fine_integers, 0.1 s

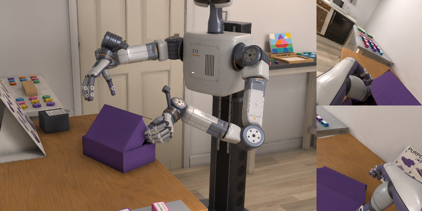R 650 -96 1050, 2 26 -96, 100 -9 0, 90, tips 15 -6 124, 21 99 126, 4 99 125, -12 99 121, -27 98 106. L 629 119 942, 91 -29 -29, -32 -95 -5, 0, tips 16 -35 124, 19 -49 125, 3 -50 124, -12 -53 121, -27 -49 109. Base. Camera 1713 1162 1493, -71 -64 -28, -67 74 0
65018,-9640,105029,-21735,-19861,-2879,9009,1510,-578,12412,2107,9926,12554,407,9936,12524,-1216,9905,12120,-2738,9799,10564,62908,11880,94164,23681,-4353,17774,0,1576,-3508,12408,1932,-4932,12516,338,-4963,12438,-1203,-5302,12104,-2714,-4886,10908,0,0,0

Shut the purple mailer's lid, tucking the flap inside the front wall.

65238,-6978,104600,-20812,-21086,-908,9004,1517,-569,12415,2112,9922,12557,412,9947,12522,-1211,9914,12117,-2782,9992,10466,62926,11879,94087,23685,-4377,17756,0,1790,-4508,12105,1941,-3772,12029,441,-4863,12339,-1204,-5295,12105,-2735,-4897,10914,8,-3,-3
